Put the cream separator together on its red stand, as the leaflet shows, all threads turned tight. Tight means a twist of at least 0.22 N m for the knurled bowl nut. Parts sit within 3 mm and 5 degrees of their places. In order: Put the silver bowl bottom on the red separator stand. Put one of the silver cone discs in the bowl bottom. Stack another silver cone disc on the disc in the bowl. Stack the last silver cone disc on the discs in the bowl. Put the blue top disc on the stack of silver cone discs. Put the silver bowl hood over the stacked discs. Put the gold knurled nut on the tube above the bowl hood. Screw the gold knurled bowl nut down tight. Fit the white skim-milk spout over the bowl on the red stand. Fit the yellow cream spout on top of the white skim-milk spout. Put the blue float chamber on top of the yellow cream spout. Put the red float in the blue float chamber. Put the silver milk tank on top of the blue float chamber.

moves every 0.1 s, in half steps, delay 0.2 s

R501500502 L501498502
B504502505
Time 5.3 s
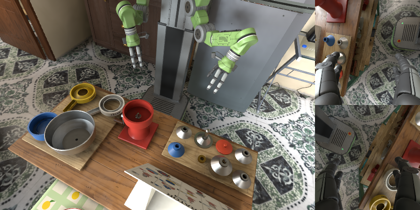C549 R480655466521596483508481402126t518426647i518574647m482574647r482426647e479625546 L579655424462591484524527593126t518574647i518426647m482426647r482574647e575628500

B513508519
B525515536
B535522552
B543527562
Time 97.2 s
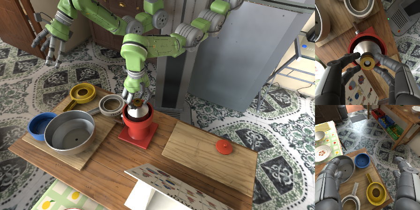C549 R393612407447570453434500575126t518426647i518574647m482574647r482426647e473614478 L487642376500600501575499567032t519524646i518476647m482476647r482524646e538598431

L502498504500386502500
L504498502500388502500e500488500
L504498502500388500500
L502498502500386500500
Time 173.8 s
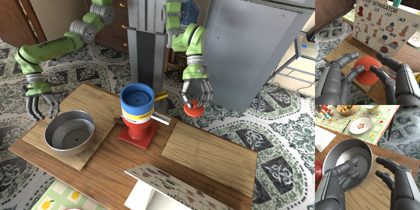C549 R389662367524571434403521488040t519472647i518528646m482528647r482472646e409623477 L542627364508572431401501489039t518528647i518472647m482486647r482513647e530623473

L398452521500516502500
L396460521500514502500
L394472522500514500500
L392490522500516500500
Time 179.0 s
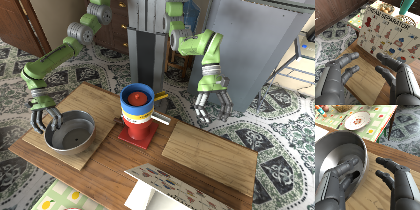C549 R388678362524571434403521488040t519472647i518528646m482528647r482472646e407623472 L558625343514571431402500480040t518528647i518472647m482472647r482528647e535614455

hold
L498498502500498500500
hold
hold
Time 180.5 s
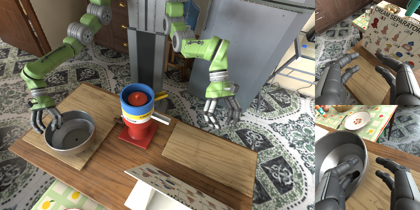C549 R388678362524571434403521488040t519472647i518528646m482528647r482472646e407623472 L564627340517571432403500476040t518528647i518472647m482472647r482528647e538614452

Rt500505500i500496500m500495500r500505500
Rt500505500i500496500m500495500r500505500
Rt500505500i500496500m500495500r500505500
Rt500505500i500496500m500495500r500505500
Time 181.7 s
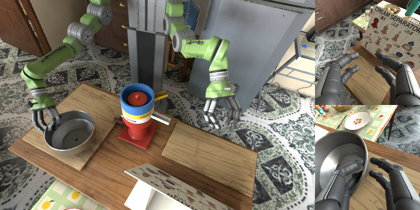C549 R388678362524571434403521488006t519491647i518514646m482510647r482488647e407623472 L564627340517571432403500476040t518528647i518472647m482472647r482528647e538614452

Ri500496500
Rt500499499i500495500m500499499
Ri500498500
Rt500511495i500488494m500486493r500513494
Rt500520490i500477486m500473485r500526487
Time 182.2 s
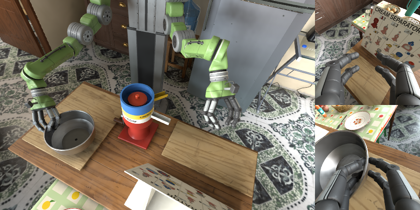C549 R388678362524571434403521488000t519492647i518508647m482506647r482487647e407623472 L564627340517571432403500476040t518528647i518472647m482472647r482528647e538614452

Rt500526485i500469479m500467478r500533480
Rr500531481
R500498502500500498500
Rt500524486m500467478
hold
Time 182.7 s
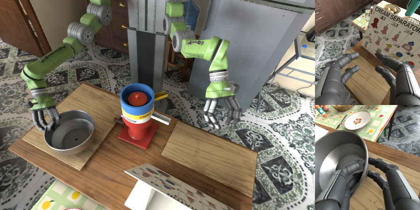C549 R388678362524571434403521488000t518495646i518506645m482504646r482491645e407623472 L564627340517571432403500476040t518528647i518472647m482472647r482528647e538614452

R499496504
hold
hold
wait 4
R500488502
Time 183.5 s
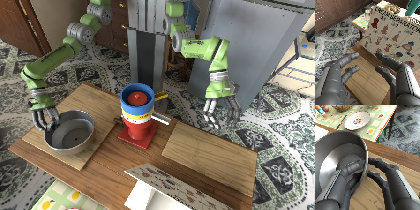C549 R388678362524571434403521488000t518495646i518506645m482504646r482491645e407623472 L564627340517571432403500476040t518528647i518472647m482472647r482528647e538614452

R500470502
R500450502
R501436504500496498500
R505420505500492498500
R507402507499490496500
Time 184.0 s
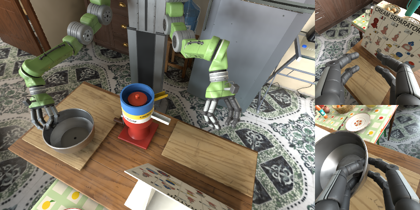C549 R388675362524571434403521488000t518494646i518506645m482504646r482491645e408622473 L564627340517571432403500476040t518528647i518472647m482472647r482528647e538614452

R512392510499490496500
R519388515501488496500
R530390517501486496500
R538392517499488496500
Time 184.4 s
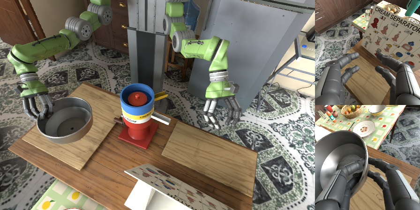C549 R390654362528571435404522482000t518494646i518506645m482504646r482491645e407615472 L564627340517571432403500476040t518528647i518472647m482472647r482528647e538614452

R546398520499488496500
R553402523501488496500
R564406525502486498500
R571414523502486498500
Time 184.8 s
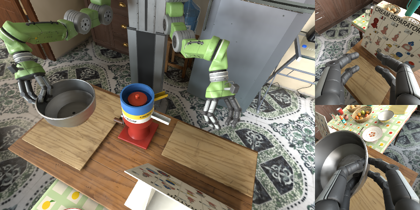C549 R397632366534570438406523474000t518494646i518506645m482504646r482491645e408607473 L564627340517571432403500476040t518528647i518472647m482472647r482528647e538614452

R579424522501488496500
R589432520501488496500
R597442517501486496500e529482494
R602452512501486496500
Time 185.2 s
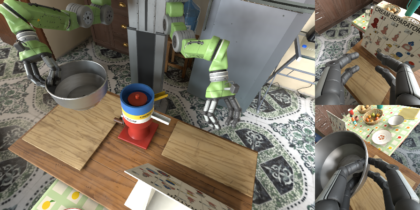C549 R412614370540571442409523466000t518494646i518506645m482504646r482491645e413600474 L564627340517571432403500476040t518528647i518472647m482472647r482528647e538614452

R605462505501488496500
R606470499501488496500
R607484494501488496500i500471481m500466477r500530482
R608494488501488496500
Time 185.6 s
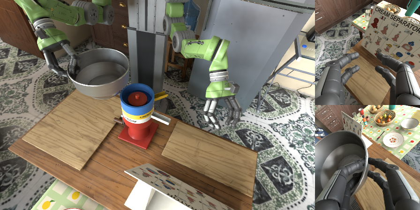C549 R434604372546570446413525458000t518494646i518506645m482504646r482491645e420596473 L564627340517571432403500476040t518528647i518472647m482472647r482528647e538614452

R597500484499488496500
R578504483499490496500
R551504488
R522500496500498498500
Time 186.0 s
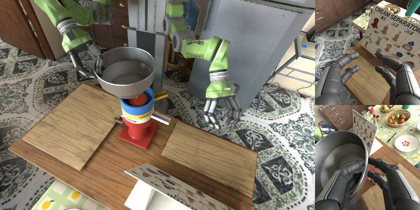C549 R456603369551570451417526451000t518494646i518506645m482504646r482491646e428594469 L564627340517571432403500476040t518528647i518472647m482472647r482528647e538614452

hold
hold
R497496505499500496500
Re497514486
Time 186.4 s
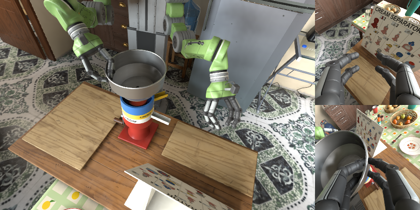C549 R463604367552570452418526449000t518494646i518506645m482504646r482491646e431594467 L564627340516571432403500476040t518528647i518472647m482472647r482528647e538614452

hold
R497498505502500498500
R497498505
hold
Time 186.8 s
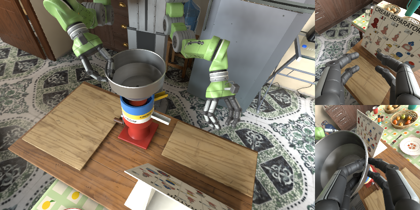C549 R463603367553570452418527449000t518494646i518506645m482504646r482491646e431595467 L564627340516571432403500476040t518528647i518472647m482472647r482528647e538614452

hold
hold
R497496507
hold
R497496505
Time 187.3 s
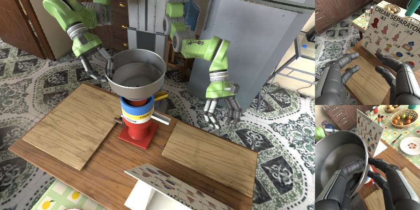C549 R463603367553570452419527449000t518494646i518506645m482504646r482491646e431595467 L564627340516571432403500476040t518528647i518472647m482472647r482528647e538614452

hold
hold
R501516506498500502500
R503534507497500505500
R501538508499500504500
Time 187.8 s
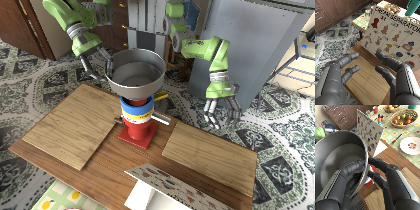C549 R463603368553570452419527449000t518494646i518506645m482504646r482491646e430595467 L564627340516571432403500476040t518528647i518472647m482472647r482528647e538614452

R499528506i500471482m500466476
R499524504
R498520502
R498510502
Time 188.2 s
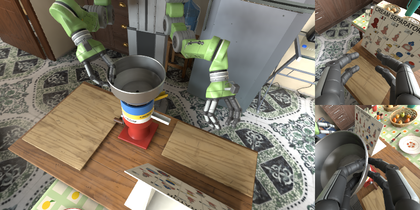C549 R463611368551571451418523448000t518494646i518506645m482504646r482491646e431599469 L564627340516571432403500476040t518528647i518472647m482472647r482528647e538614452

hold
hold
R499500504500500500500t500519490i500478487m500473483r500523487
Rt500507497i500492496m500490495r500508496
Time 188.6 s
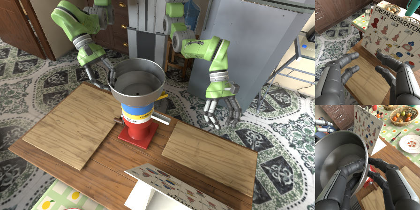C549 R463613368551571451418524448000t518494646i518506645m482504646r482491646e431601470 L564627340516571432403500476040t518528647i518472647m482472647r482528647e538614452

Rt500499500i500501500m500501500r500499500
Rt500499500i500501500r500499500
Rt500498500i500501500m500502500r500499500
Rt500498500i500502500m500502500r500499500
Rt500494500i500506500m500508500r500495500
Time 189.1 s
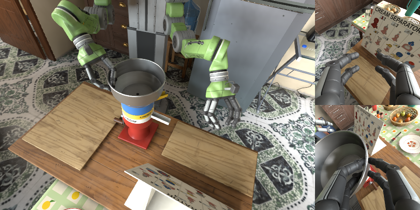C549 R463613368551571451418523448000t518492647i518508646m482506646r482489646e431601470 L564627340516571432403500476040t518528647i518472647m482472647r482528647e538614452

Rt500489499i500512500m500514500r500488500
Rt500485499i500516500m500517500r500484500
Rt500483500i500518501m500518501r500482501
Rt500483500i500519500m500519500r500482500
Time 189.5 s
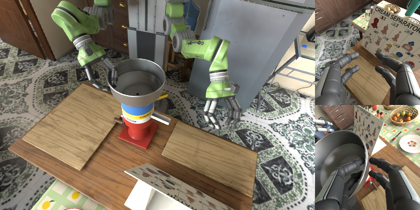C549 R463614368551571451418524448012t518486647i518514646m482513646r482483646e431601470 L564627340516571432403500476040t518528647i518472647m482472647r482528647e538614452

Rt500487500i500513500m500514500
Rt500493500i500508500r500494500
Rr500499500
hold
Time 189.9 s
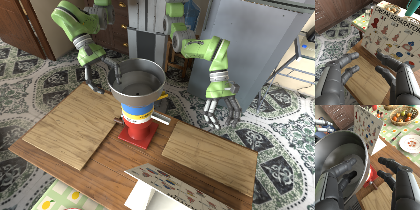C549 R463614368551571451418524448054t518465646i518535646m482534647r482463647e431601470 L564627340516571432403500476040t518528647i518472647m482472647r482528647e538614452

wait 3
R499494504
R498472502
R496448503e499482482 Le500498498
R489430506496504503500
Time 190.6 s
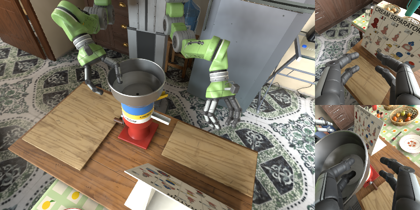C549 R463613368551571451418524448060t518462646i518538646m482537646r482461647e431601470 L564627340516571432403500476040t518528647i518472647m482472647r482528647e538614452

R474428513495506507500
R444436525492512512500
R415454534488516514500
R397490539487518517500
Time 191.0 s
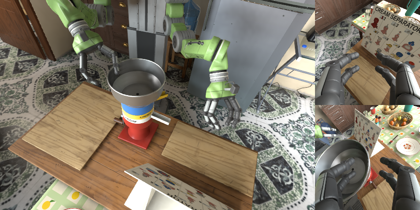C549 R461601369548571449416521450060t518462646i518538646m482537646r482461647e431596468 L564627340516571432403500476040t518528647i518472647m482472647r482528647e538614452

R397522538489518516500
R416542532493516516500
R439544524494512513500
R468528512
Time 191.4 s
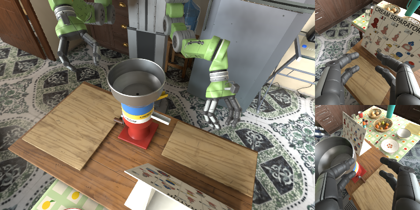C549 R441598376533571437409507460060t518462646i518538646m482537646r482461647e427599477 L564627340516571432403500476040t518528647i518472647m482472647r482528647e538614452

R489510506498502502500
hold
hold
hold
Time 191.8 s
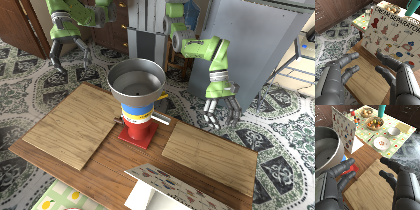C549 R433604378525571434406500465060t518462646i518538646m482537646r482461647e426605482 L564627340516571432403500476040t518528647i518472647m482472647r482528647e538614452

hold
hold
hold
hold
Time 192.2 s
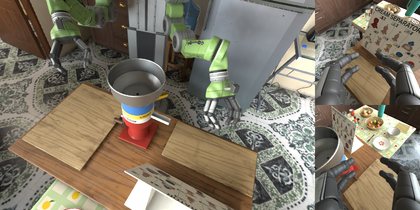C549 R433604378525571434406500465060t518462646i518538646m482537646r482461647e426605482 L564627340516571432403500476040t518528647i518472647m482472647r482528647e538614452

hold
hold
hold
hold
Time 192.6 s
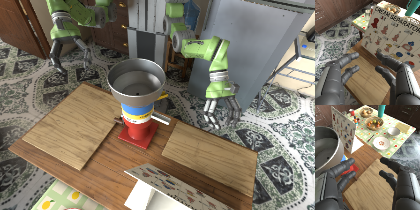C549 R433604378525571434406500465060t518462646i518538646m482537646r482461647e426605482 L564627340516571432403500476040t518528647i518472647m482472647r482528647e538614452

done
